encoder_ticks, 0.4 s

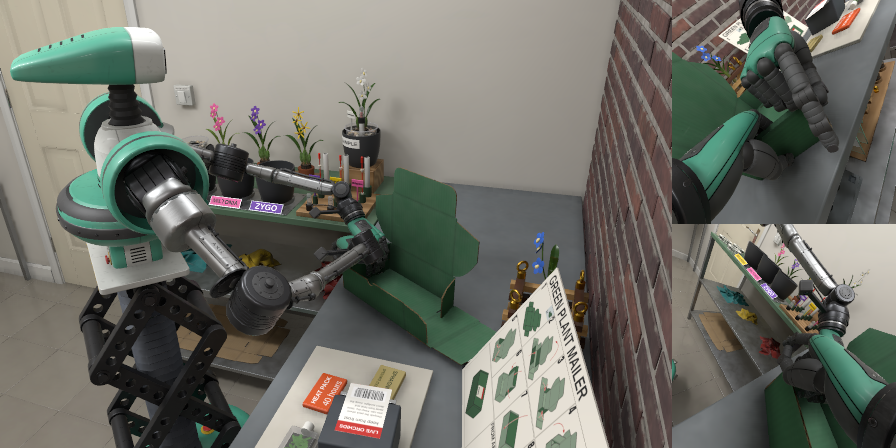R joints 27 55 -39 97 108 -54 -66, 441 -160 906, 6 32 -95, 25 91 32, 0, tips 33 78 94, 29 110 121, 6 40 63, -10 38 59, -22 37 55. L joints 63 2 -76 47 103 -48 -63, 519 -150 874, 1 -22 -98, -6 97 -22, 3, tips 15 -38 123, 21 -56 125, 5 -56 123, -13 -55 121, -27 -56 109. Torso joints 331. Base. Camera -122 -1234 1650, 40 80 -45, 88 -47 -4
2360,2677,1601,3156,3276,1434,1298,0,33,78,94,29,110,121,6,40,63,-10,38,59,-22,37,55,2768,2067,1189,2585,3221,1505,1332,3,15,-38,123,21,-56,125,5,-56,123,-13,-55,121,-27,-56,109,331,0,0,2048

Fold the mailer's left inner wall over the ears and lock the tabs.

2359,2657,1593,3124,3272,1429,1279,0,33,78,94,29,109,121,5,40,66,-10,38,59,-21,37,55,2763,2053,1195,2558,3227,1504,1314,0,15,-71,106,20,-37,116,5,-46,117,-12,-49,118,-26,-53,108,330,0,0,2048
